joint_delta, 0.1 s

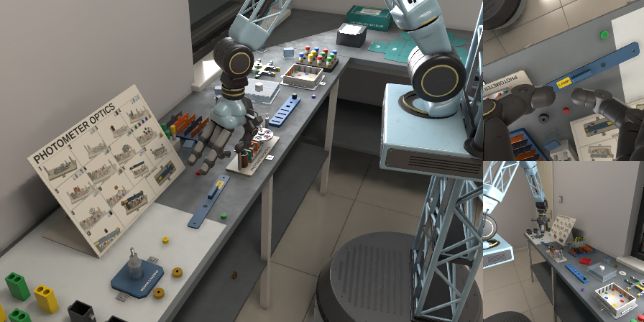R joints -5 27 23 120 -14 34 -18, 567 243 141, 2 5 -100, 57 82 5, 19, tips 0 -22 158, 30 123 159, 0 20 160, -30 119 162. Torso joints 493. Base. Camera 255 1297 888, 22 -79 -58, -97 -25 -1

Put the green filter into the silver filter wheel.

R432504463483512498631500t500500500i500502498m500499500r500506494 B500500500
